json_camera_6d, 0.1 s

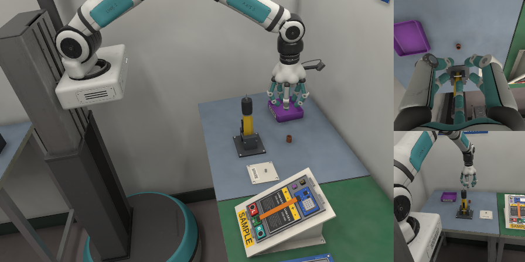R 307 -101 1059, 13 79 59, -80 44 -40, 46, tips 0 -31 147, 29 -9 146, 18 25 147, -18 25 147, -30 -10 147. Camera 776, -14 -79 -60
{"arm": {"position": [0.307, -0.101, 1.059], "rotation": [0.580, 0.425, -0.695, -0.804, 0.435, -0.404], "gripper": 0.046, "thumb": [0.000, -0.031, 0.147], "index": [0.029, -0.009, 0.146], "middle": [0.018, 0.025, 0.147], "ring": [-0.018, 0.025, 0.147], "little": [-0.030, -0.010, 0.147]}}

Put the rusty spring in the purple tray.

{"arm": {"position": [0.324, -0.059, 1.090], "rotation": [0.579, 0.421, -0.699, -0.804, 0.440, -0.400], "gripper": 0.046, "thumb": [0.000, -0.031, 0.147], "index": [0.029, -0.009, 0.146], "middle": [0.018, 0.025, 0.147], "ring": [-0.018, 0.026, 0.147], "little": [-0.030, -0.010, 0.147]}}
